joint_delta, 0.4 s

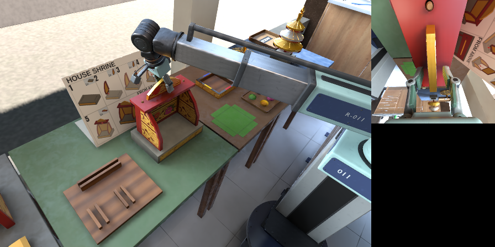R joints 65 95 151 165 -19 -103 -68, 297 -700 257, -35 0 -94, 0 -100 0, 45. Torso joints 657. Base. Camera 774 -180 772, -54 -45 -71, -70 71 9

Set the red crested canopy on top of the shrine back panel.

R499539501501497463488550 B500500500
